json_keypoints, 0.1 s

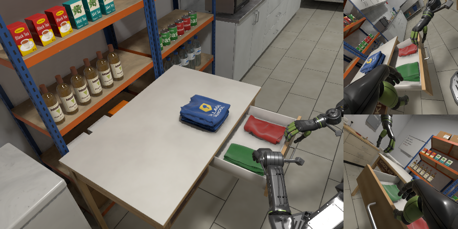R 327 -169 832, 40 32 -86, 65 56 51, 36, tips 15 21 124, 21 72 125, 4 72 125, -12 72 121, -28 75 109. L 370 132 913, 5 -7 -100, -47 88 -9, 40, tips 14 -20 125, 21 -75 125, 4 -74 125, -13 -75 122, -28 -77 110. Base. Camera 206 924 1872, 49 -59 -64, -82 -57 -10
{"right": {"points": [279.6, -208.0, 934.7, 309.0, -184.9, 817.3, 345.7, -153.6, 846.0], "thumb": [14.7, 21.3, 124.0], "index": [21.2, 72.4, 125.4], "middle": [3.7, 72.4, 125.1], "ring": [-12.2, 72.4, 121.4], "little": [-27.5, 74.6, 109.5]}, "left": {"points": [364.6, 140.2, 1032.5, 356.0, 157.8, 910.3, 384.3, 105.2, 915.5], "thumb": [14.4, -19.6, 124.7], "index": [21.0, -74.7, 125.3], "middle": [4.2, -74.5, 125.5], "ring": [-12.6, -74.7, 121.6], "little": [-27.8, -76.6, 109.5]}, "base": [0.0, 0.0, 0.000]}

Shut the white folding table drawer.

{"right": {"points": [255.6, -208.4, 918.7, 296.1, -181.4, 805.5, 332.4, -154.4, 838.9], "thumb": [14.8, 21.1, 124.0], "middle": [3.8, 72.4, 125.1], "little": [-27.6, 74.7, 109.4]}, "left": {"points": [364.4, 140.2, 1032.5, 355.7, 157.9, 910.3, 384.1, 105.1, 915.5], "thumb": [14.5, -19.6, 124.7], "index": [21.0, -74.2, 125.7], "middle": [4.2, -74.6, 125.4], "ring": [-12.6, -74.3, 121.3], "little": [-27.7, -76.3, 109.4]}}
